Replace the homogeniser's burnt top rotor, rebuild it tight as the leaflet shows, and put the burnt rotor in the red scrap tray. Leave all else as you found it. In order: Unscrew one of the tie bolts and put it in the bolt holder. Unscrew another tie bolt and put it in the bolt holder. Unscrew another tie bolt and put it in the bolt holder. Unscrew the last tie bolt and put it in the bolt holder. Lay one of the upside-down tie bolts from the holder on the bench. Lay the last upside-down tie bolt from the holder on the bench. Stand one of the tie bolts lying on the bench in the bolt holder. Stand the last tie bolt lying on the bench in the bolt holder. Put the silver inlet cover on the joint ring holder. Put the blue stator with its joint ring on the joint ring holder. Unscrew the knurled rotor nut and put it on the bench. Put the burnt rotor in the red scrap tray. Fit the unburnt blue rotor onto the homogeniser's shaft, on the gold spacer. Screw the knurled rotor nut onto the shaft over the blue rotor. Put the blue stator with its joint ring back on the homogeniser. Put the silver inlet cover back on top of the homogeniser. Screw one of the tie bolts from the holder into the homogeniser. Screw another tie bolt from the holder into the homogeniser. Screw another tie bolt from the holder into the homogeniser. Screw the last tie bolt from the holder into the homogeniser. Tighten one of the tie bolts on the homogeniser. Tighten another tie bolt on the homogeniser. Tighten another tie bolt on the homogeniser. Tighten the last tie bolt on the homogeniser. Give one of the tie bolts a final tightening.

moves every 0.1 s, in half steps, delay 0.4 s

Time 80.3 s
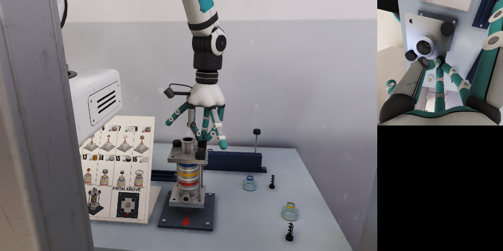C518 R510568439494600495583508556006t500489647i613464629m507508647r493509647l387463629e478419401

R499498497494606494500
R499498497494606494500
R499500497494608494500
R499500497494608494500
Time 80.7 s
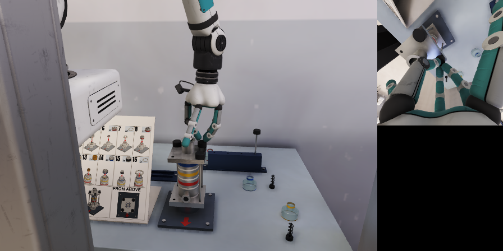C518 R510568439494600495598505480006t500489647i613464629m507508647r493509647l387463629e478419401

R499498497494606494500
R499498497494606494500
R499498497494608494500
R498500499496604495500
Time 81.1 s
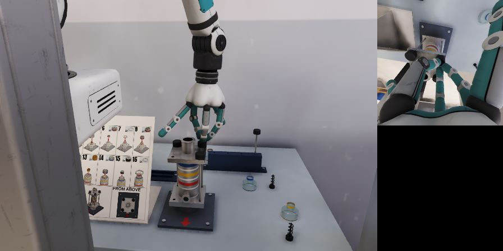C518 R510568439494600495554499416006t500489647i613464629m507508647r493509647l387463629e478419401

R498510499497568496500
R499520497498520499500
R499516497501464503500
R499516497504418505500
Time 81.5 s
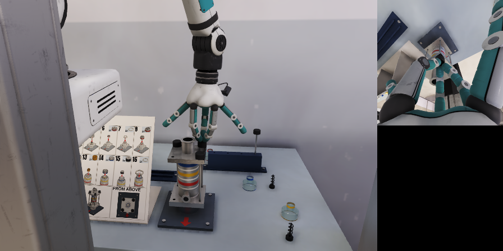C518 R510568439494600495469493405006t500489647i613464629m507508647r493509647l387463629e478419401

R499516497506396506500r502500500
R499516497506390506500
R499516497506390506500r503500500
R499518497506390506500t500501499m500501501
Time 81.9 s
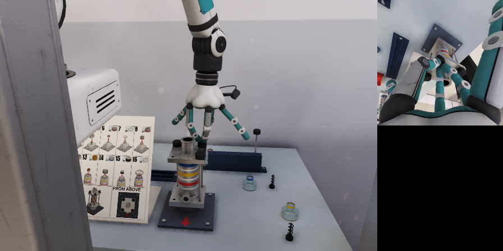C518 R510568439494600495459493409006t500489647i613464629m507508646r492509647l387463629e479419402

R499518497508390506500m499502502r503501500
R498518499507390508500t500502499r504501500
R496516498505390507500t500503499
R496518498506390506500m499505503r504503501
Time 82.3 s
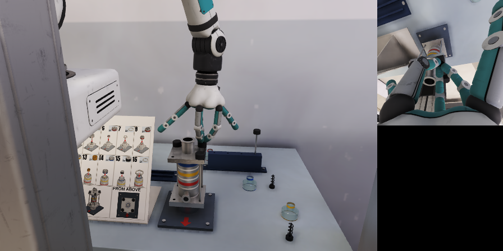C518 R510568439495600495543498410005t500488647i613464629m506507646r492508646l387463629e479419402

R495518497506390506500t500504499r504503501
R495518497505390507500t500505498m499506503r505504501
R496518495505388507500m500507503
R496518495505388507500t500505497m500508503r505505501
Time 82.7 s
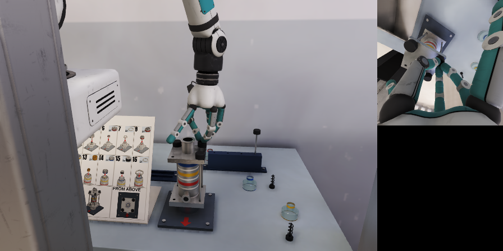C518 R510568439494600495591503459004t500487647i613464629m506505646r492506646l387463629e479419402

R496518495505390507500r505505501
R497518496505390507500m499508503r505505501
R496518495505390507500t500499500m499509503r505506502
R496518495505390507500t500498501r505507502
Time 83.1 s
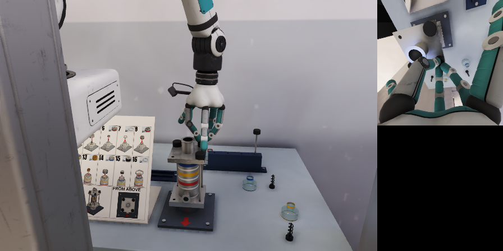C518 R510568439495600496589506546004t500488648i613464629m506506646r493506646l387463629e479419402

R496518495503390506500t500498501m499510503r505508502
R496518495503390506500m499510504
R494518494505390507500m499510504r505509503
R494518494505390507500t500498501
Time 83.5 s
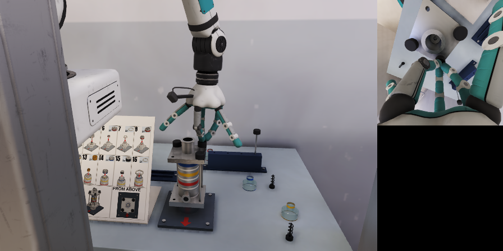C518 R510568439495600496529505596001t500491646i613464629m506506646r494506645l387463629e479419401

R494518494504390505500m499510504r504509503
R494518494504390505500t500497502m499510504r504510503
R495518493503390506500r503510503
R495518493503390506500r503510503
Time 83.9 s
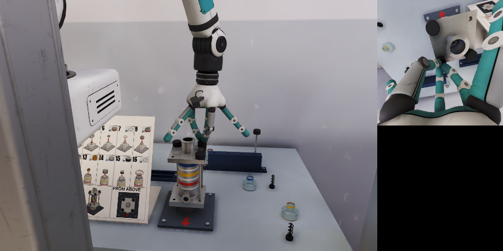C518 R510568439494600496452500588002t500491646i613464629m506508646r494506646l387463629e479419401

R495518493503390506500t500496502m500509503r503510503
R495518493504390505500t500499500m501508503r503510503
R496518491504390505500t500501499
R496518491504414505500m502507503r503509503
